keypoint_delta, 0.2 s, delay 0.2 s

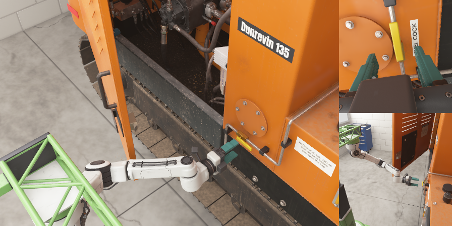R 191 1294 1003, 79 0 62, 0 100 0, 64. Camera 2418, -4 73 68, 100 5 0

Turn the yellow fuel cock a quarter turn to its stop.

R520503504500540499501460500
